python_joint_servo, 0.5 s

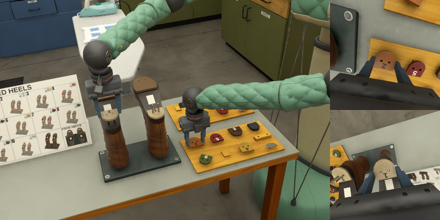R joints 69 23 -69 56 -113 88 141, 1019 -204 272, 0 0 -100, 93 -36 0, 57. L joints 62 13 -99 79 -116 71 -37, 719 -112 31, 0 0 -100, -94 34 0, 54. Torso joints 884. Base. Camera 1377 656 886, -46 -68 -57, -80 60 -7
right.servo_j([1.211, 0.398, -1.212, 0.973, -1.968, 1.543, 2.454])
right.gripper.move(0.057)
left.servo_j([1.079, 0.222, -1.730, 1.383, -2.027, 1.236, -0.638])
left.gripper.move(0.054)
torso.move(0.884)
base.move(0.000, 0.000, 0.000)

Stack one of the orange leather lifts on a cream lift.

right.servo_j([1.199, 0.392, -1.216, 0.958, -1.973, 1.525, 2.447])
right.gripper.move(0.046)
left.servo_j([1.080, 0.222, -1.730, 1.382, -2.025, 1.238, -0.640])
left.gripper.move(0.044)
